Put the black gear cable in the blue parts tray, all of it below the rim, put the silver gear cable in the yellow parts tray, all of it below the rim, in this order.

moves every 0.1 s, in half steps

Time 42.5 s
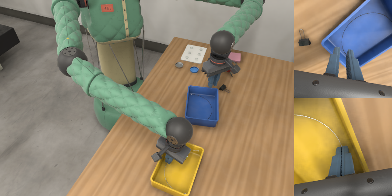C546 R517710363490599507420487558000e424644439 L569684439500600500409500458014e630635550

hold
R497498502
hold
hold
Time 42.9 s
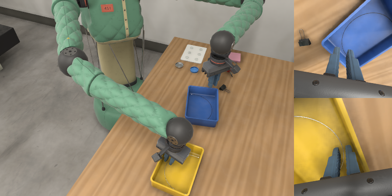C546 R517710363489599508420487558012e424644440 L569684439500600500409500458014e630635550

hold
R499478503499500498500
R503456501498500497500
R505432497498500497500
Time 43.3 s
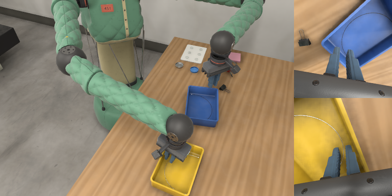C546 R518704363491599507420489558012e423642439 L569684439500600500409500458014e630635550

R508418497497500495505
R514406503496500493500
R515404512496500493514
R523406528496500493500
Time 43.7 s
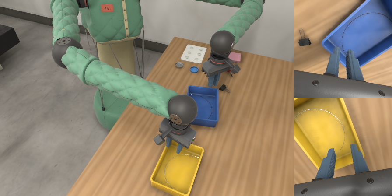C546 R521685364495600504419494559031e422633439 L569684440500600500409500458014e630635550

R531414544496500493513
R533422550497500495500
R527434545497500495506
R521448536497500495500
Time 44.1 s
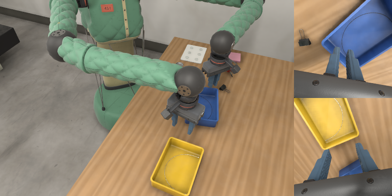C546 R528671372499600501419499559050e420625439 L569684440500600500409500458014e630635550

R512466526
R505480516
hold
hold
